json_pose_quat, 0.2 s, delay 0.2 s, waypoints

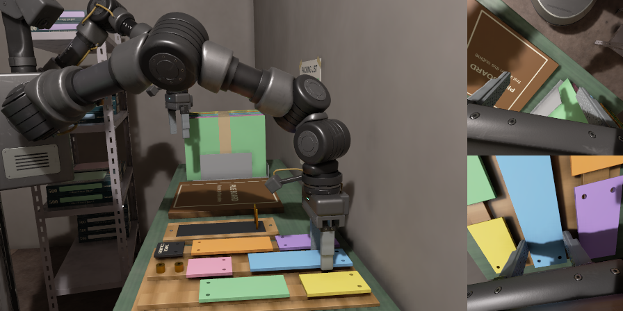R 503 -673 30, 0 0 -100, 41 91 -1, 57. L 455 -48 191, 0 0 -100, 0 100 0, 110. Base. Camera 87 -1175 349, 43 88 -20, 89 -45 -4
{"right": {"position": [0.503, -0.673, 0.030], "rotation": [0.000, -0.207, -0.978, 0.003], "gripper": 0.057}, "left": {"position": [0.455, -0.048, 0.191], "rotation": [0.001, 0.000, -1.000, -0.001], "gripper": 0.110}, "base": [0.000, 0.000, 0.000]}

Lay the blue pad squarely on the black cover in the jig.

{"right": {"position": [0.494, -0.623, 0.080], "rotation": [-0.002, -0.202, -0.979, 0.000], "gripper": 0.047}, "left": {"position": [0.454, -0.048, 0.192]}, "base": [0.000, 0.000, 0.001]}
